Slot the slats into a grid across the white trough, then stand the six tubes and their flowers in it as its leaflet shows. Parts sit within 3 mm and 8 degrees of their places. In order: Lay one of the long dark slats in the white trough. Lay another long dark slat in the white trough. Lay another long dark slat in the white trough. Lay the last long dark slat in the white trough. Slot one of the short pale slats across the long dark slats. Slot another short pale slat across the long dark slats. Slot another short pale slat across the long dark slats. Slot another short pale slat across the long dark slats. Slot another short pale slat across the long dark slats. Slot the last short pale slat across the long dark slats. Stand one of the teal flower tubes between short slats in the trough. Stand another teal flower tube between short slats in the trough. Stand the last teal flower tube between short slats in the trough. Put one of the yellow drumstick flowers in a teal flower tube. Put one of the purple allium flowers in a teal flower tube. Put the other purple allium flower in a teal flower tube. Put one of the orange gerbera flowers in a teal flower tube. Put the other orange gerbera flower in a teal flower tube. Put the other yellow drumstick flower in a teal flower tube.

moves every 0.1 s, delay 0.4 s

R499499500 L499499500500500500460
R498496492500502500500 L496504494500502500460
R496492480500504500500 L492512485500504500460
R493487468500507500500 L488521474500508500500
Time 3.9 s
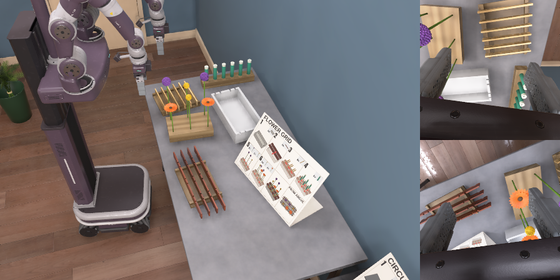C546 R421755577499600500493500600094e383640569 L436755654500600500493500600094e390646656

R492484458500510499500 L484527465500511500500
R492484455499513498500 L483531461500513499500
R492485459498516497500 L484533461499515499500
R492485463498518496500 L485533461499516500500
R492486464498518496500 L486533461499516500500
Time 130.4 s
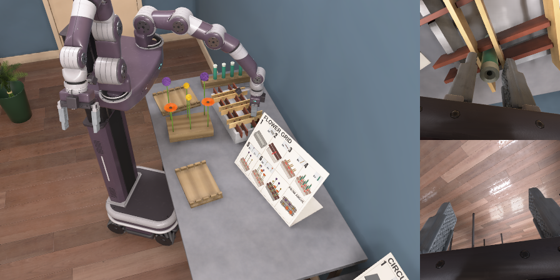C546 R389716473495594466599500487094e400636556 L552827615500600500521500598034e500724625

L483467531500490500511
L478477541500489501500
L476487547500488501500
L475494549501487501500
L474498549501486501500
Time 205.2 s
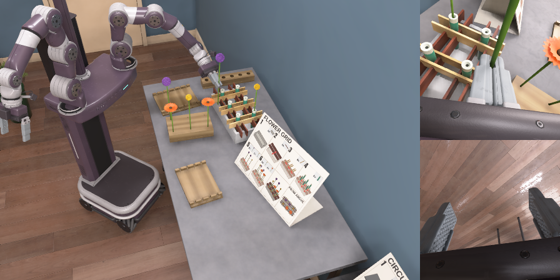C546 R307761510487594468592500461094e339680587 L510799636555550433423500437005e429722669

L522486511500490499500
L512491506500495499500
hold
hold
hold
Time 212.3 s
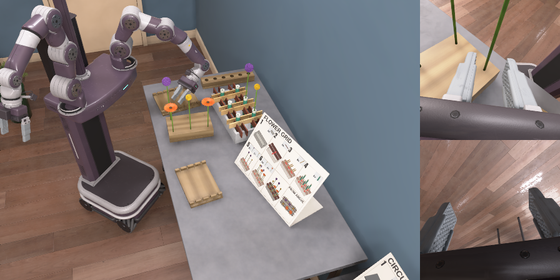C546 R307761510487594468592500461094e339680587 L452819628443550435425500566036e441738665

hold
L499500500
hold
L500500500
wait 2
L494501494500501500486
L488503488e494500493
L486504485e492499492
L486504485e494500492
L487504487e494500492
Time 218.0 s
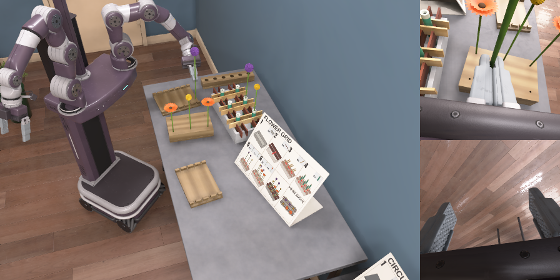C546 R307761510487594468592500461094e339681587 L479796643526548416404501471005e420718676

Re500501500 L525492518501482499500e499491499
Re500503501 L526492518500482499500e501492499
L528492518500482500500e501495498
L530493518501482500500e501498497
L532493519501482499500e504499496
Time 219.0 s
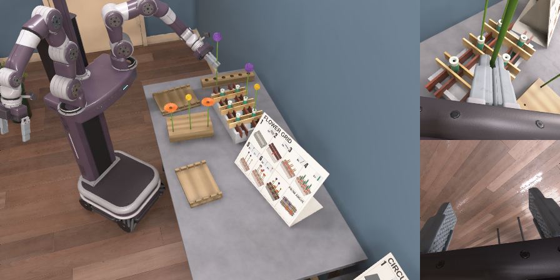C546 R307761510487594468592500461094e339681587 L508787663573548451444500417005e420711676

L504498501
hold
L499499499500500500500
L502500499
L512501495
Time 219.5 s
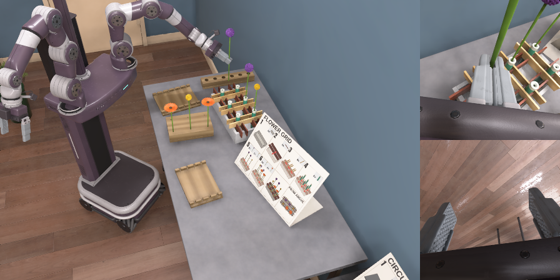C546 R307761510487594468592500461094e339681587 L523786670582548468464500407005e425713674

L521503491
L524504490501499500500
L522504491
L515505494
L507507496
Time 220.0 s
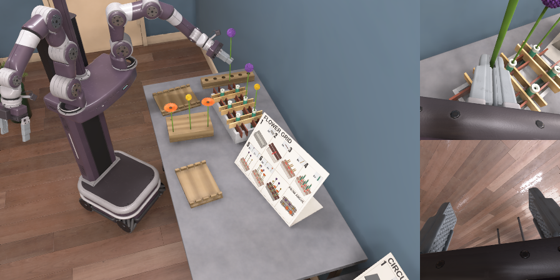C546 R307761510487594468592500461094e339681587 L525786669582548468464501407005e426714674

L502508499
L499511500
L499514500
L499519500
L499528499500500499500
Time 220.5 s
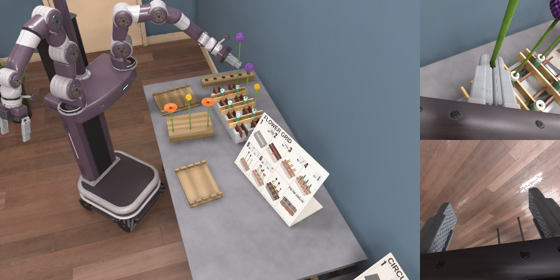C546 R307761510487594468592500461094e339681587 L535790664582548470465501407005e434720672

L499534499
L499534499
L498531499500499499500
L498523499
L499516500500500499500
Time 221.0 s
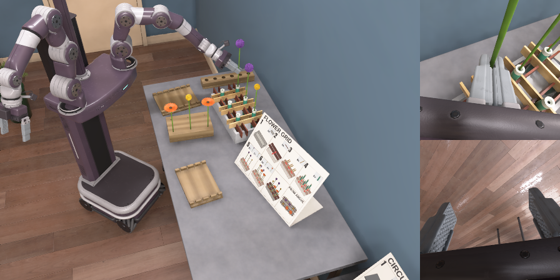C546 R307761510487594468592500461094e339681587 L535800664582548469464501407005e436727673

L499508500
hold
hold
hold
hold
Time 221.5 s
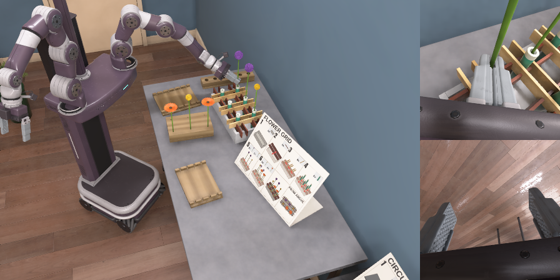C546 R307761510487594468592500461094e339681587 L535816664583547469464502407005e440739673

L500499500500500500518
hold
L499499500
hold
L494498502
L485497505
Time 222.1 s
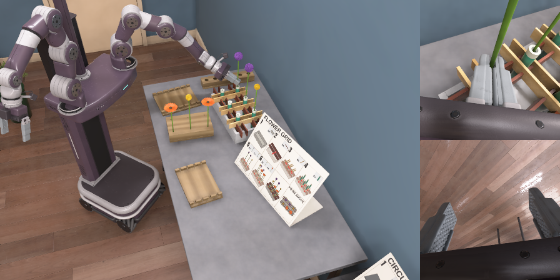C546 R307761510487594468592500461094e339681587 L535816664583547469465502407023e440739673

L473496502500502500500
L464495493500505500500
L459495482499509501514
R499500500 L459496472499512501500
L463497465500515501500
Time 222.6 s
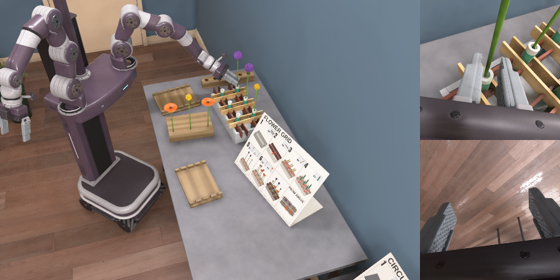C546 R307761510486594468592500461094e339681587 L532815665583547469465502407023e438738673

L467499461500517501500
L471501459500518501500
L474503459500518501500
L477504459499518501500
L478504460499518501500
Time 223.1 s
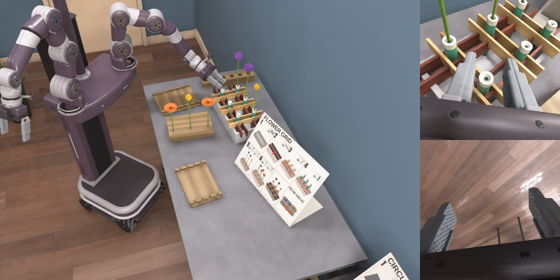C546 R307761510486594468592500461094e339681587 L511813654576548456449501414037e428730672

L477504461500517501500
L477505461500517501500
L480505465500515501500
L485503473500512500500
L491502483500508500500
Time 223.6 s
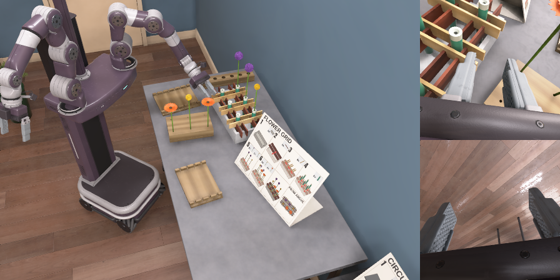C546 R307761510487594468592500461094e339681587 L497815632557549434424501435037e428729667

L496501493
hold
hold
L503502494499500500486
L508505488
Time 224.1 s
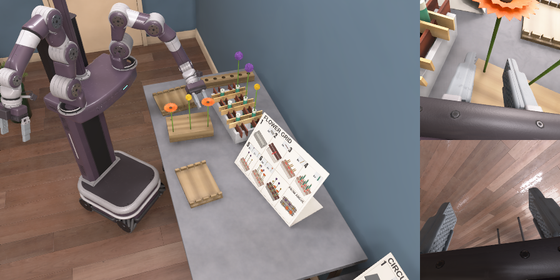C546 R307761510487594468592500461094e339681587 L488818616540550423411501454037e430730662

L509506486500499500500
L509505485
L508504486
L507504488
L504502492
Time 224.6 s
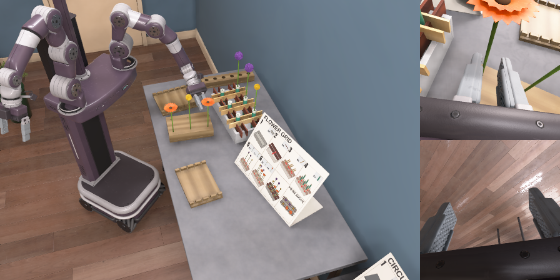C546 R307761510487594468592500461094e339681587 L490819612539549422411500455023e432733659

L501501496
hold
L500499500
hold
hold
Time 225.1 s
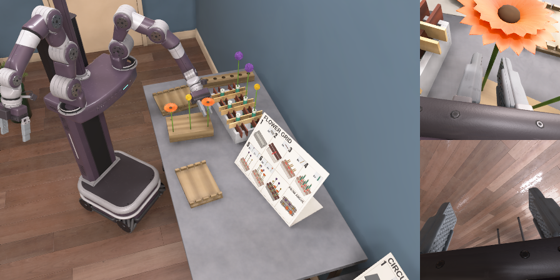C546 R307761510487594468592500461094e339681587 L494822606540549423411500454023e434735656

L500499500500500500484
hold
hold
L499500501
hold
L499499500500500500497
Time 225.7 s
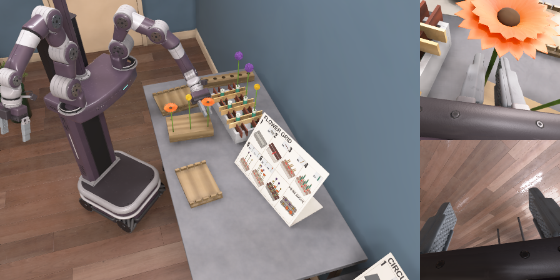C546 R307761510487594468592500461094e339681587 L494822605540549423411500454005e434735656

L499497500
L499491500
L499485500500500501508
L499482500
L499480500
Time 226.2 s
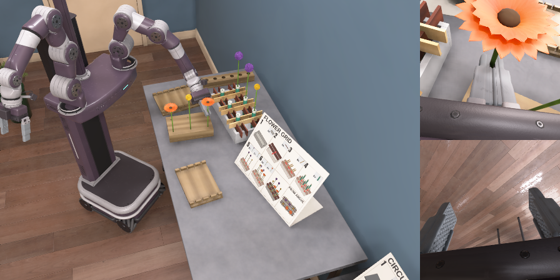C546 R307761510487594468592500461094e339681587 L494822605540549423411501454004e434735656

L499480500
L499482500
L500489500
hold
hold
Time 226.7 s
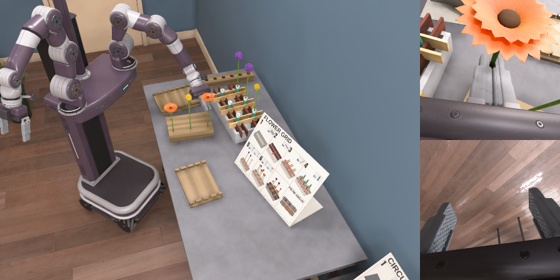C546 R307761510487594468592500461094e339681587 L494812605540550423411500454005e430728656

hold
L510491504500497500500
L521482508500493500500
L531475512501488500500
L539469515501485499500
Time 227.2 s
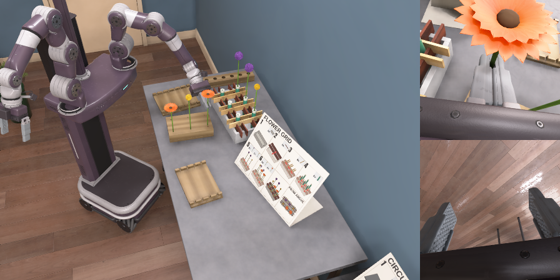C546 R307761510487594468592500461094e339681587 L494809605540550423411500454005e430726656

L542467516501484499500
L540467516501485500500
L532473513501488500500
L523481510501491499500
L512489505
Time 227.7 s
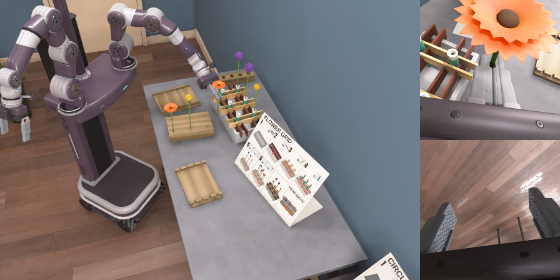C546 R307761510487594468592500461094e339681587 L510797611554550432422500438005e429721657

hold
hold
hold
L509499492
L519500483
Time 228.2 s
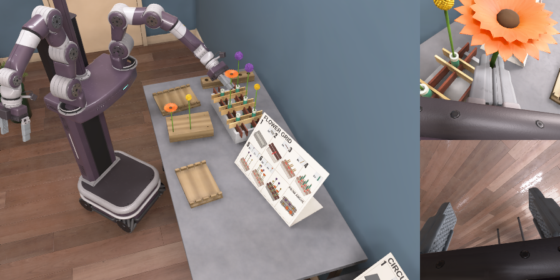C546 R307761510487594468592500461094e339681587 L522787616564550442433502426005e431716657

L522502480
L520502482
L513504488
L507506494499501499500
L502507498
L500510500
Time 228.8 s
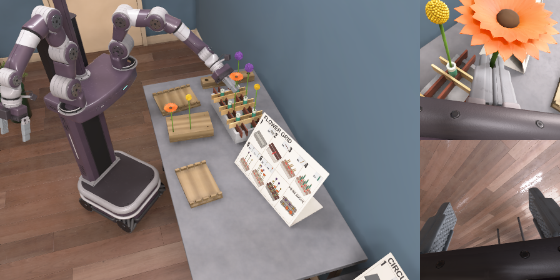C546 R307761510487594468592500461094e339681587 L529787610564551442432501426005e436719654

L499514500
L499519500
L499527500500499499500
L498534500
L498535500500500499500
